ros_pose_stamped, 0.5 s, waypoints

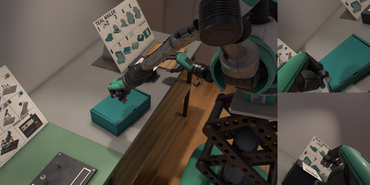R 425 -78 844, 84 -4 -53, 53 -2 85, 39, tips 15 20 124, 21 74 125, 4 75 125, -12 75 122, -28 77 109. L 443 307 917, -1 -1 -100, -97 25 0, 0, tips 15 -67 113, 23 -43 122, 5 -37 118, -10 -43 56, -22 -42 51. Base. Camera 9 998 1635, 36 -68 -64, -89 -46 -1
right_pose: {position: {x: 0.4254, y: -0.0780, z: 0.8445}, orientation: {x: 0.633, y: 0.605, z: 0.331, w: 0.351}}
right_gripper: {position: 0.0392}
right_thumb: {thumb_x: 0.0152, thumb_y: 0.0201, thumb_z: 0.1244}
right_index: {index_x: 0.0209, index_y: 0.0738, index_z: 0.1254}
right_middle: {middle_x: 0.0041, middle_y: 0.0748, middle_z: 0.1253}
right_ring: {ring_x: -0.0123, ring_y: 0.0749, ring_z: 0.1216}
right_little: {little_x: -0.0280, little_y: 0.0766, little_z: 0.1094}
left_pose: {position: {x: 0.4431, y: 0.3073, z: 0.9167}, orientation: {x: 0.614, y: -0.789, z: 0.001, w: 0.005}}
left_gripper: {position: 0.0000}
left_thumb: {thumb_x: 0.0153, thumb_y: -0.0668, thumb_z: 0.1128}
left_index: {index_x: 0.0228, index_y: -0.0434, index_z: 0.1223}
left_middle: {middle_x: 0.0051, middle_y: -0.0372, middle_z: 0.1177}
left_ring: {ring_x: -0.0099, ring_y: -0.0427, ring_z: 0.0564}
left_little: {little_x: -0.0216, little_y: -0.0416, little_z: 0.0511}
base: {forward: 0.0000, left: 0.0000, turn_left: 0.000}

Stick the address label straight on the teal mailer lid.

right_pose: {position: {x: 0.4693, y: -0.0815, z: 0.8222}, orientation: {x: 0.611, y: 0.585, z: 0.364, w: 0.389}}
right_gripper: {position: 0.0404}
right_thumb: {thumb_x: 0.0151, thumb_y: 0.0190, thumb_z: 0.1250}
right_index: {index_x: 0.0209, index_y: 0.0745, index_z: 0.1255}
right_middle: {middle_x: 0.0041, middle_y: 0.0746, middle_z: 0.1254}
right_ring: {ring_x: -0.0124, ring_y: 0.0752, ring_z: 0.1216}
right_little: {little_x: -0.0279, little_y: 0.0764, little_z: 0.1094}
left_thumb: {thumb_x: 0.0185, thumb_y: -0.0754, thumb_z: 0.1072}
left_index: {index_x: 0.0187, index_y: -0.0325, index_z: 0.1164}
left_middle: {middle_x: 0.0050, middle_y: -0.0345, middle_z: 0.1160}
left_ring: {ring_x: -0.0099, ring_y: -0.0432, ring_z: 0.0558}
left_little: {little_x: -0.0219, little_y: -0.0417, little_z: 0.0516}
